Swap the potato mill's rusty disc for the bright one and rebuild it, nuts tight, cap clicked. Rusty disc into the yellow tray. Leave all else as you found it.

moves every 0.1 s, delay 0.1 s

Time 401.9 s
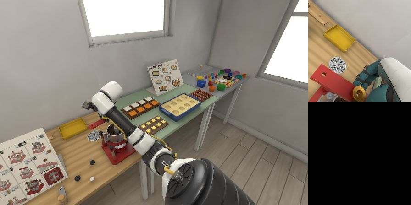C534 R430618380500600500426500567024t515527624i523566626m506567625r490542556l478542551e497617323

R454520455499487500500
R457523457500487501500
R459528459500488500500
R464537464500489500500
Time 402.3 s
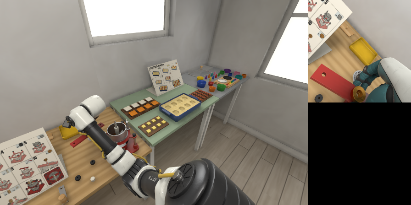C534 R413628363500600499415501553024t515527624i523566626m506567625r490542556l478542551e483622307

R469546469500491500500
R479555478500494501500
R487559486500496501500
R495564493
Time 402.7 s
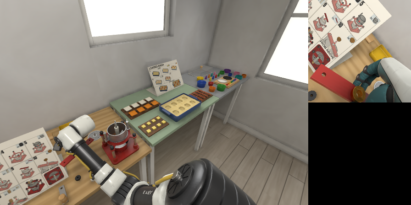C534 R403649354500600499410501545024t515527624i523566626m506567625r490542556l478542551e481627296

R499564497
R501559499
R501551499
R501539499
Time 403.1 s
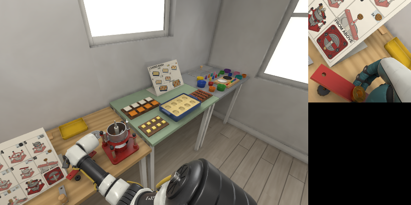C534 R402673354501600499410501544024t515527624i523566626m506567625r490542556l478542551e484629292

R501525499
R501510500
R501502499
hold
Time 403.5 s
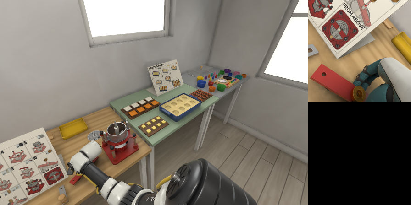C534 R403680354500600499410500544024t515527624i523566626m506567625r490542556l478542551e484630292

hold
hold
R500499499t501511497i499494498m500495498
Rt501500500i500499500m500499500
R500498499501499500500t500498500i500502500m500502500
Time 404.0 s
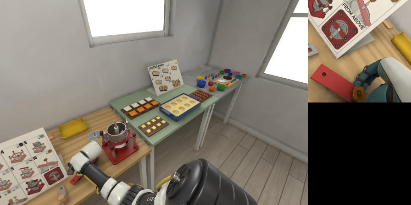C534 R403680354500600499410500544025t514526624i523566626m506567625r490542556l478542551e484630292

R500496499t500497500i500505500m500505500
R501487499t500493500i500510500m500509500r500499502l500499501
R501473499t500501500i500498500m500498501r500498510l501498509
R501455500t501510499i500492499m500494500r500499509l501498508
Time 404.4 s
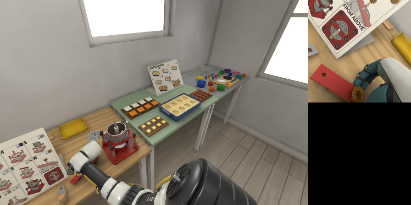C534 R403678354500600500410500543038t515521624i523574626m506574625r490541557l478541552e485630292

R502442501500501500500t502520496i499487498m500490498r500500503l501500503
R510436508500503500500t500502500i500498500m500498500r500500502l500500502
R519439517499506500500t500505499i500497499m500496499r501500500l501500500
R531448528499509499500t499493502i501503501m500501501r500500502l500500502
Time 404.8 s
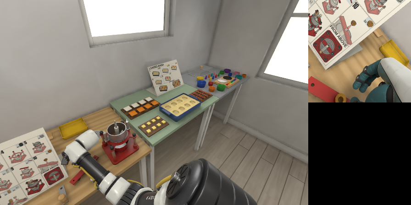C534 R405656356500600500411500546017t516533623i523564625m506565625r490540565l479539558e485628297

R539455535500511499500l500500501
R543460538500512499500i500503501
R543462538500512500500m500501500
R542462539500512500500t500499500
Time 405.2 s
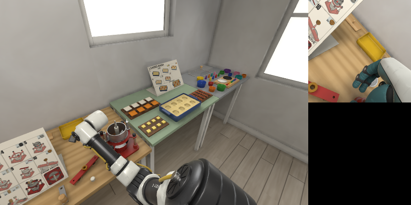C534 R420639370500600500419500559022t515528624i524566626m506566625r490540566l479539560e495625311

R542463538500512500500
R541463537500512500500
R539467534500511500500
R530479526501508500500
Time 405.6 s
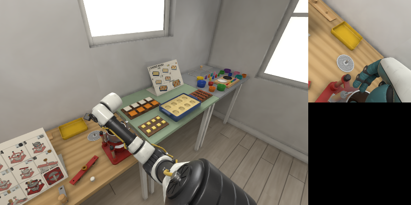C534 R436625386500600500430500571023t515528624i523566626m507566625r490540566l479539560e509616327

R519493516501505499500
R508500506
R502499501500501500500
hold
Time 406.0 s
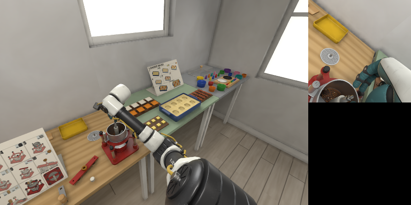C534 R443622392500600500434500576023t515528624i523566626m507566625r490540566l479539560e513614330

hold
hold
Rt500496501i500506501m499497498
Rt500484502i498519502m499484486
Rt500472501i495529501m499477467
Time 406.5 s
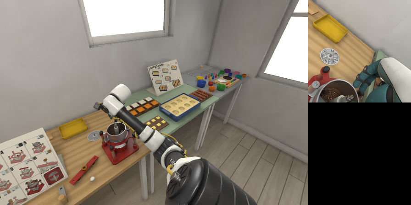C534 R443622392500600500435500576024t515527624i523567626m506565625r490540566l479539560e513614330

Rt501470499i493530498m500484462
Rt501479498i495520496m501495471
Rt500486497i496510497m501499485
Rm500498493
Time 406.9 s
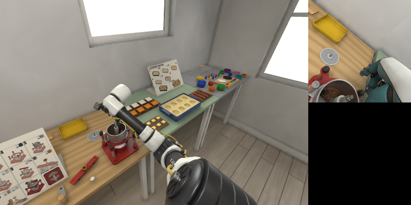C534 R443622392500600500435500576066t515493625i517603625m506544581r490540566l479539560e513614330

Rm500500495
Rt500506501i500495501
R500500499t500511501i500488501m500501498
R500503499t500515501i500488501
